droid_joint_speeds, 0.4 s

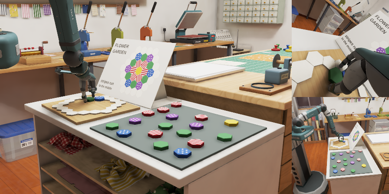R joints -48 64 102 -29 1, 435 438 32, 6 8 -100, 67 73 10, 36, tips 15 11 124, 15 81 126, 7 44 73. Torso joints 748. Base. Camera 137 -961 399, 36 90 -25, 92 -38 -1

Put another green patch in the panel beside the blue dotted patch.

[0.03, -0.16, 0.11, 0.05, 0.00, 0.65, 0.000, 0.010, 0.000, 0.000, 0.000, 0.000, 0.000, 0.000, 0.003, 0.000, 0.000, 0.000, 0.000]
